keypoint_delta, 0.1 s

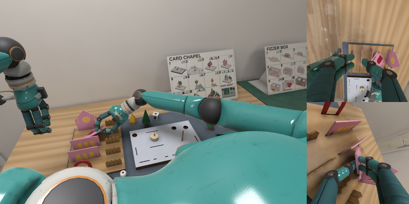R -250 527 545, -80 55 -23, -60 -75 29, 0, tips 0 -8 145, 12 7 146, -12 8 146. L -350 362 395, 0 100 0, -24 0 97, 16, tips 0 17 146, 12 -16 147, -12 -16 147. Base. Camera 1429, -1 58 82, 100 3 0

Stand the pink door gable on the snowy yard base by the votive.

R496485505501499495500501498t500513494i500491496m500489495 L500500500499500504501500496t500500500i500500500m500500500
